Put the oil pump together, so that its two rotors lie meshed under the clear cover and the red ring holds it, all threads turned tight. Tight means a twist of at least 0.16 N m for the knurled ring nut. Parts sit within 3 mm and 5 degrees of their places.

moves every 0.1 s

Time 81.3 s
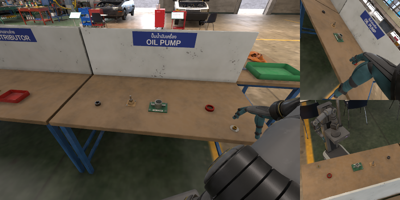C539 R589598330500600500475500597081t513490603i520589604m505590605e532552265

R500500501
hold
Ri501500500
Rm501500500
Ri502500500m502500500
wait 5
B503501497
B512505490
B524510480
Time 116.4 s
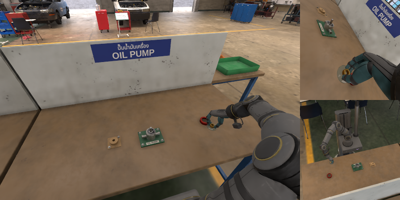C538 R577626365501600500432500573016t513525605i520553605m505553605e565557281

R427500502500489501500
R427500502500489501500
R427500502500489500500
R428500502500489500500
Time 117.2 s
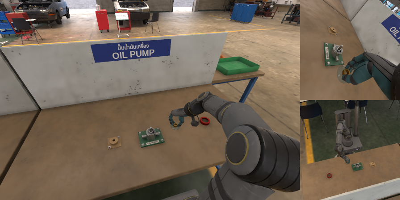C538 R531626365500600500416500555016t513525605i520553605m505553605e549550281

R428500502500489500500e493500510
R431500502500490500500
R438500502500491500500
R451501501500493500500
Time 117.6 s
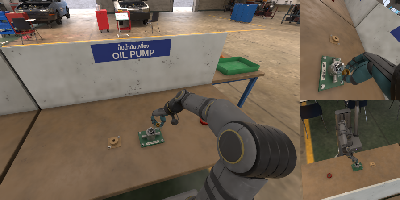C538 R509627366500600500411501545016t513525605i520553605m505553605e547551285

R465503501500495501500
R479504501500496501500
R490503501
R496501501
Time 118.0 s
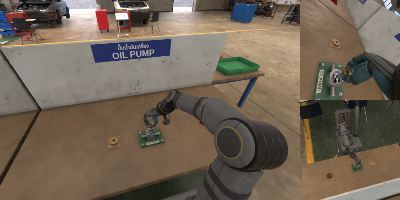C538 R502628366500600500409500541016t513525605i520553605m505553605e547552288

hold
hold
Rt500508498i500497499m500494497
hold
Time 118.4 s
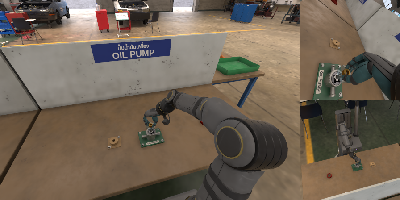C538 R502628366500600500409500541016t513525605i520553605m506553605e547552288

hold
R501500500
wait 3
R501501501
R501503501498500499500
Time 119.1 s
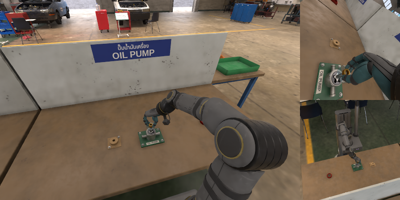C538 R502628366500600500409500541015t513524605i520553605m506552605e547552288

R501506501
R501507501498500499500
R501507501
R500506500
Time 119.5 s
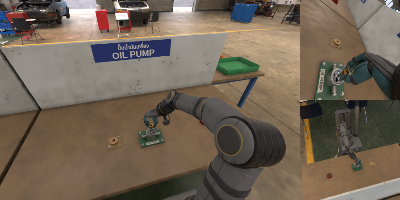C538 R503630366501600498409502541015t513524605i520553605m506552605e548552290

R500506500
R500506500
R501507500
R501507500
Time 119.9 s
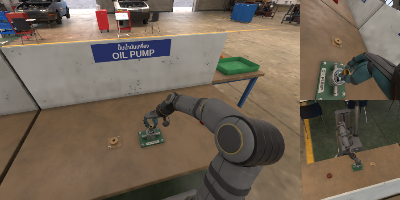C538 R503632366501600498409502541015t513524605i520553605m506552605e549553291

R501507500
R500507501
R500507501
R500507501
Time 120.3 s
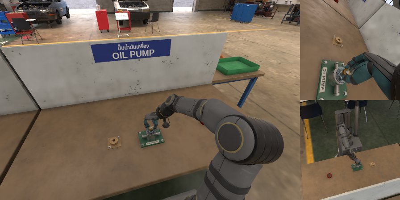C538 R503634366501600498409502541016t513524605i520553605m506552605e550554292

R500506500
R500506500
R500506500
R500507500
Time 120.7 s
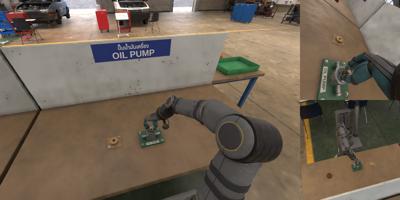C538 R503636366501600498409502541016t513524605i520553605m506552605e550554293

R500506501
hold
hold
hold
R501500500t500506499i500498500m499496499
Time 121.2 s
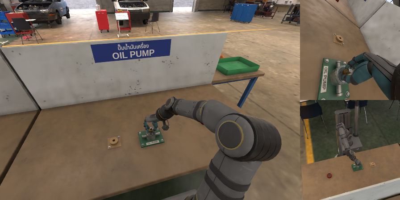C538 R502638366501600498409502541015t513524605i520553605m506552604e551555294

Rt500502500i500499500m500499500
R500499500t500499500i500501500m500501500
R500498500t500499500i500501500
R500491500t500498500i500502500m500502500
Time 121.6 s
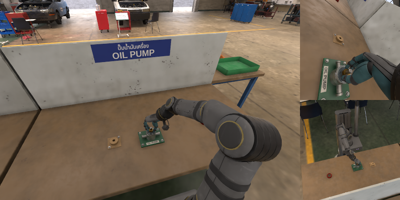C538 R503638366501600498409502541018t513523605i520554605m506554605e551555293

R502482501500501500500t500498500i500503500m500502500
R510472504500503500500t500494500i500506500m500506500
R521468508500506500500t500490499i500512500m500511500
R536477513500509500500t500486499i500516500m500516500
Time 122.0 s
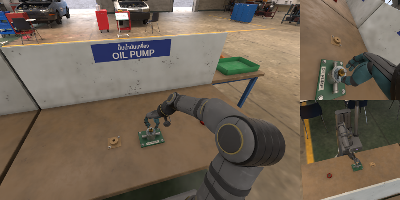C538 R505631367501600498410502544030t513517605i520560605m506560605e549553290

R550492518500510500500t500483499i500518500m500518500
R560503521500511500500t500482500i500519500m500518500
R564509523500511500500t500484500i500516500m500517500
R565511523501511500500t500489499
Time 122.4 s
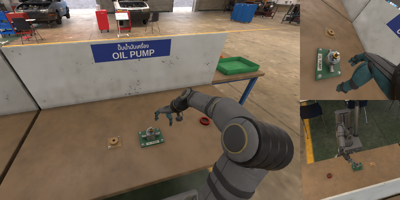C538 R522629373500600498416502554073t513497605i521584605m506582605e553554290

R565511523501511500500
R565511523501511500500
R565511523501512500500t500499500
R564511523500512500500
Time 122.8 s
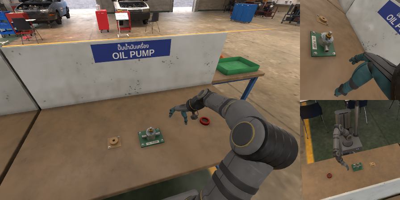C538 R542633381500600499423500564081t512492604i521587605m506588605e561559294

R564511523500511499500
R564511523501511499500
R565511523501511499500
R565511523501511500500
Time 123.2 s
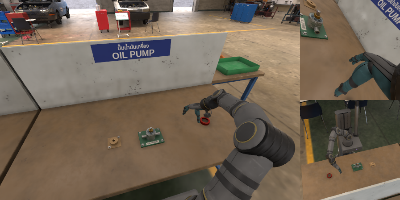C538 R563636388500600499431500573081t512491604i521587605m506588605e568566299

R563512523501511500500
R557514520501510499500
R547515517501509499500
R533515512500507499500
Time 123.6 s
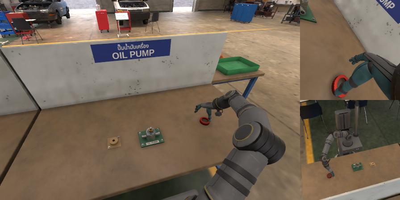C538 R581640395500600500440500580081t512491604i521587605m506588605e573576305

R521514508500505500500
R510510504
hold
hold
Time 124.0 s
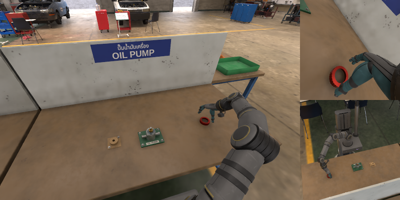C538 R587644397499600500443500582081t512491604i521587605m506588605e575580307

hold
hold
R500503500t500507501i499494501m500495500
R500507499
R499512498t500506500i500495500m500495500
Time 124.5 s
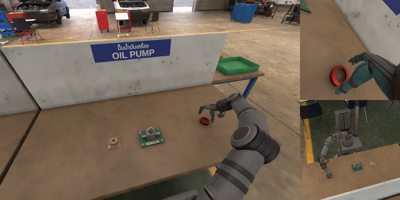C538 R587645397500600500443500582074t513496605i520582606m506584605e575580307

R499514498t500504500i500497499m500495500
R499514499t500503500i500497500m500495500
R500513500t500505500i500496500m500495500
R500511500i500495500m500495500
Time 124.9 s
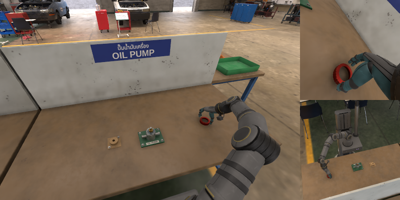C538 R587649396499600500444500583065t513501605i520578606m506578605e576581307

R499508500t500504500m500495500
Rt500504500i500496500m500495500
R499502500t500504500i500495500m500495500
Rt500501500i500495500m500495500
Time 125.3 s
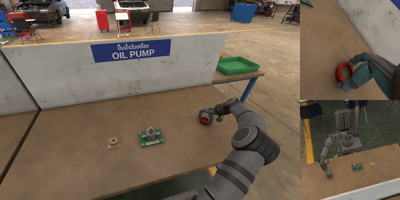C538 R587651396499600500443500582056t513505605i520573605m505573605e576582307

Rt500503500i500499500m500499500
R500500500t501511500i500497500m500497500
Rt501519499i500494500m500494499
Rt501519499i499492500m500492499
Rt501519498i499490499m500490498
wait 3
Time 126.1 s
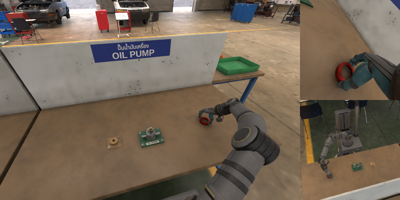C538 R587652396500600500443500582053t513507605i520572605m506572605e576582307

R500493500
R500485500
R498471500500496499500
R495460499500491499500
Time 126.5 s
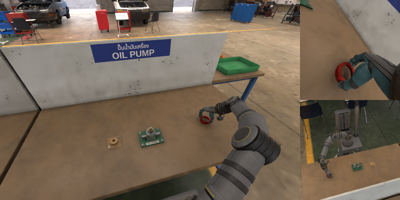C538 R587648396500600500443500582053t513506605i520572605m506572605e575581307

R486450495500485500500
R475447491500481500500
R461454486500479500500e491480490
R449465482500477500500
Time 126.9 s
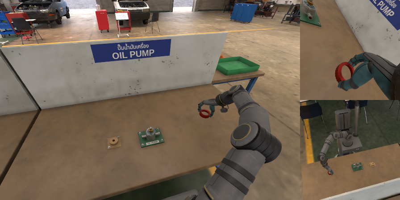C538 R580632394500600500429500570053t513506605i520572605m506572605e572576305

R440478479500477500500
R436488478500477500500
R434495477500477500500
R433499477499477501500
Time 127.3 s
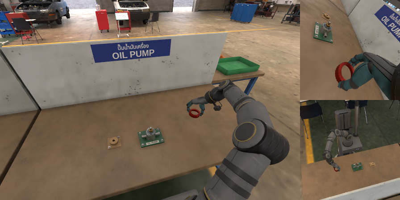C538 R561627387501600501413500550053t513506605i520572605m506572605e568568301

R433500476499476501500
R433500477499476501500
R433500477500477500500
R433500477500477500500
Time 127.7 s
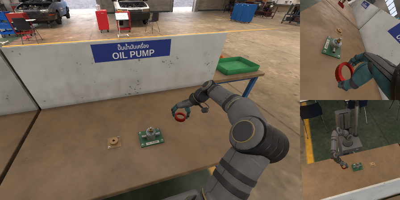C538 R540627379500600500403500526053t513506605i520572605m506572605e564563299

R434500476500477500500
R434500476499477500500
R434500477500477500500
R435501478500477500500
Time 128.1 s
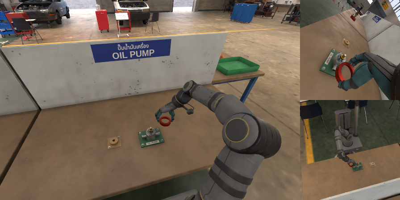C538 R518627372501600500400501501053t513506605i520572605m506572605e558561300

R445507481500479501500
R458514485499482501500
R475518491499487501500
R488518496500491500500
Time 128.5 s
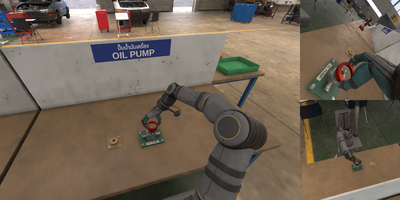C538 R503630366500600500402500480053t513506605i520572605m506572605e555562304

R496513499500494500500
hold
hold
hold
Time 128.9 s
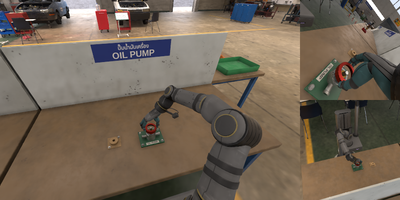C538 R502634366500600500403500475053t513506605i520572605m506572605e556564306

hold
R500501500
R501503501
R501505501500500499500
R501506501
R500507501
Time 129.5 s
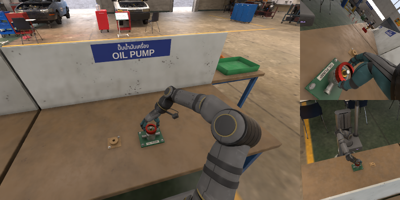C538 R503635366501600500403501475053t513506605i520572605m506572605e556564307

R500507500
R500506500
R500506500
R500506500
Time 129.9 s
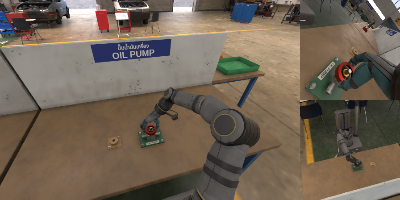C538 R502637366501600500403501475053t513506605i520572605m506572605e556565308

R500506501500502500500
R501504501500508500500
R501502501500517500500
R501500500500533500500
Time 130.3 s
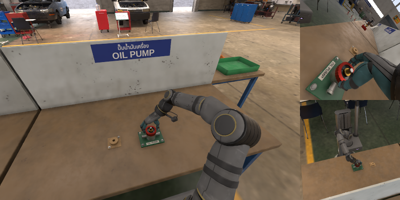C538 R502639366501600500402501481053t513507605i520572605m506572605e556564307

R501500500500545500500
R501499500500542500500
R501498500500529500500
R501497500500515500500
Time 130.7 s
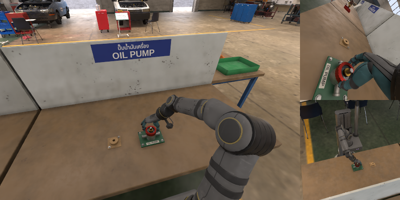C538 R503639366501600500403501524053t512507605i520572605m506572605e553557297

hold
hold
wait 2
R500500500t501509499i499495500m500495499
R499502499501500501500t500499500i500499500m500499500
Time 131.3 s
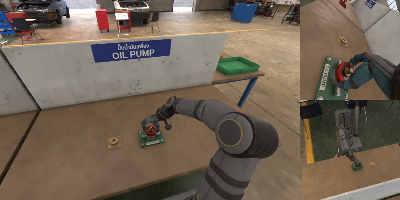C538 R503639366501600499404501529053t512506605i520572605m506572605e552556296

R497502496i500501500m500501500
R493502493t500499500i500502500m500502500
R482501488500501500500t500499500i500503500m500503500
R471501486500502500500t501499500i500503500m500503500
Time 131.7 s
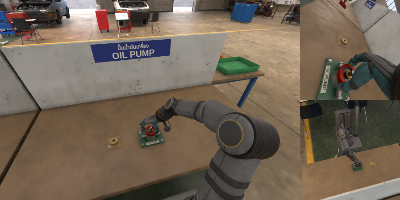C538 R501639364500600500404500530060t511501604i520574605m506574605e551556295

R460500493t502496500i500506500m500506500
R456500506500502500500
R463500524500502500500t498501501
R477500538500503501500t495503501
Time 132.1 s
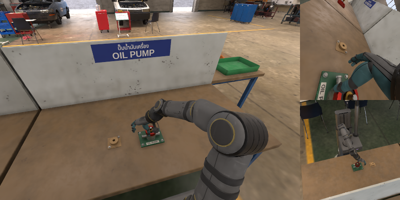C538 R487639363500600500406500533072t520495604i520580605m506579605e545555296

R500500543t491504501
R522502541501502500500t487501500
R539503524501502500500
R546503503500502500500t489490498
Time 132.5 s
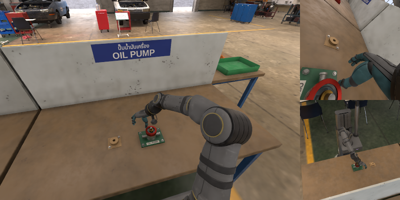C538 R491639376500600500406500535058t511509606i520580605m506580605e548560305

R538502480500502500500t495486498
R522500464500502500500t500487498
R499500460500503500500t505491498
R480501464t508496499
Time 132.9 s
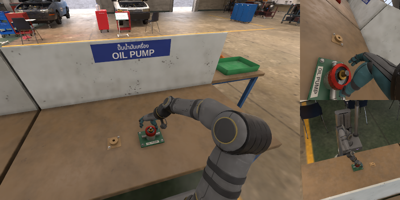C538 R499639368500600501407500537074t503493602i520580605m506580605e550556297

R465502482499503500500t510500501
R458501502500503500500t508505502
R465500524500503500500t504508502
R480500539500503500500t499510502
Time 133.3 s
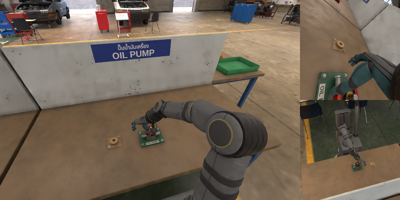C538 R487639364500600500409500541075t520492603i520580605m506580605e544555295

R504500543t494508501
R525501539501502500500t490506501
R540503521501502500500t487499500
R546503500500502500500t488492499
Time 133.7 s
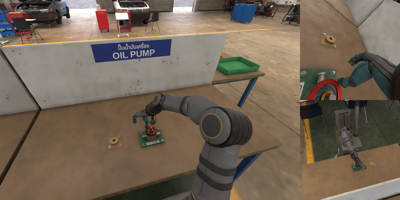C538 R491639377500600500410500543055t516512605i520580605m506580605e547559304

R537504477500502500500t492485499
R520502462500502501500t499483499
R496501459500503500500t505486499
R476501466t508493500
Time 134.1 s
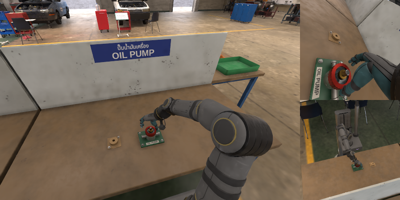C538 R499640368500600500411499545074t503494603i520580605m506580605e549555295

R462501485500503500500t510498501
R458501506500503500500t508503501
R468500527t504507502
R484501541500502500500t499510502
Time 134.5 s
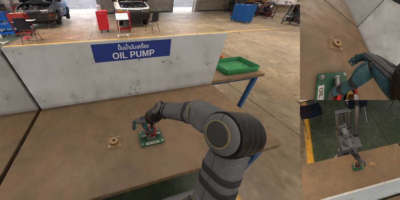C538 R487640365500600500413500549078t520490603i520580605m506580605e542554294

R507501543500502500500t495510502
R528502537500503500500t492508501
R542503518t488501500
R546503496501502500500t488492499
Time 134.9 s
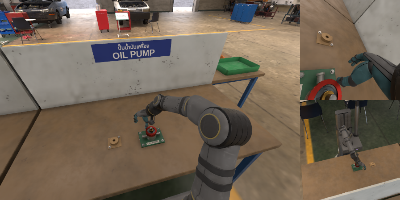C538 R492639378500600500414500551054t519513605i520580605m506580605e546558303

R537503475t488484499
R523503462500502500500t495480498
R512502464t502484498
R506502475t506490499
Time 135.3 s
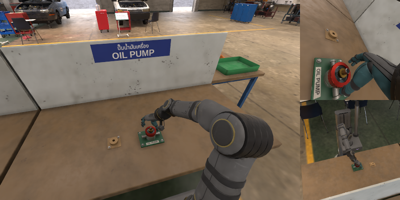C538 R501640369500600500415500553071t505496603i520580605m506580605e548554294

R504501488t506498501
Rt505504501
Rt504506501
Rt502505501
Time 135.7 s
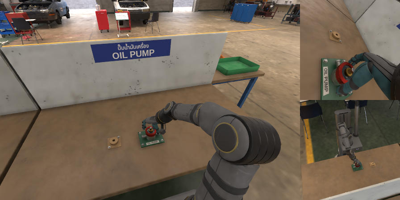C538 R502640366500600500415500553071t512496604i520580605m506580605e547553291

R501500500
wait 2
Rt500506500i500494500m500495500
R500501500
Rt500506500i500494500m500495500
